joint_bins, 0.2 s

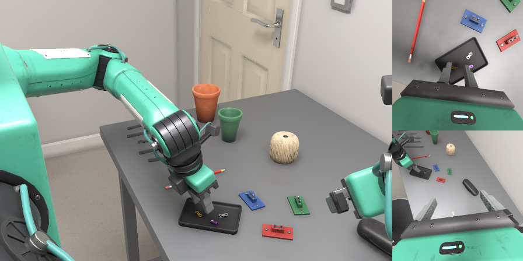R joints 40 49 -8 127 -99 90 -25, 530 -249 300, 50 57 -66, 87 -37 34, 110. L joints 72 36 -91 126 -127 93 99, 476 108 44, 32 5 -94, 15 -99 -1, 32. Torso joints 614. Camera 115 -510 623, 42 76 -49, 88 -48 1

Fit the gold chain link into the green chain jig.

128 128 128 128 128 128 128 255 126 132 126 129 125 122 119 73 128
